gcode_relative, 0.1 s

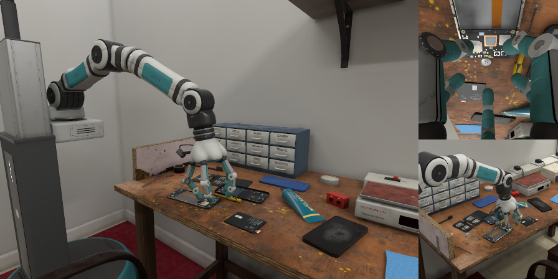R 156 -753 39, 2 -21 -98, 68 -72 17, 68, tips 0 -42 147, 40 -13 146, 25 34 147, -25 34 147, -40 -13 147. Camera -324 -1149 296, 75 64 -17, 65 -76 -1

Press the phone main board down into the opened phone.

G91 G1 X0.9 Y-2.8 Z-3.1 A-0.3 B0.0 C-0.3 S68.3
